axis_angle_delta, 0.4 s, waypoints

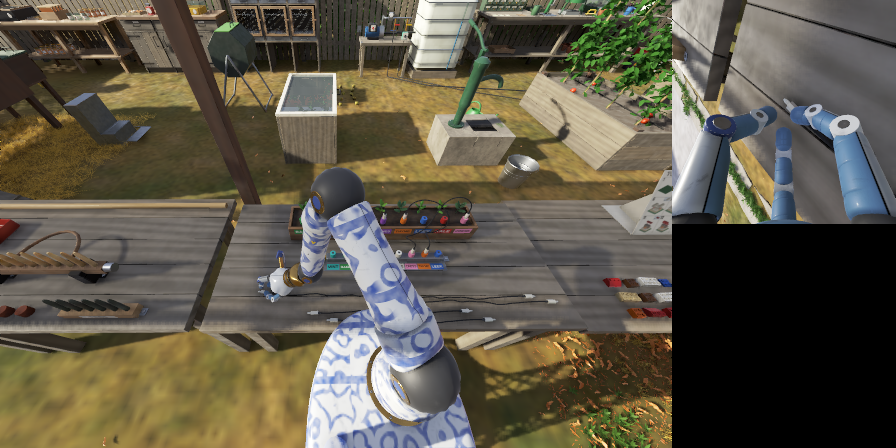R 345 399 54, 10 70 -71, -9 -71 -70, 17, tips 0 -17 147, 14 8 146, -15 8 147. Base. Head 0 51. Camera 16 151 826, 63 0 -78, 0 -100 0

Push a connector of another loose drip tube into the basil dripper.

position: 0.3 1.8 -3.7; rotation: 0.10 -0.53 0.84 0.1; thumb: 0.0 0.0 0.0; index: 0.0 0.0 0.0; middle: 0.0 0.0 0.0
base: 0.0 0.0 0.0
head: 0.1 0.0
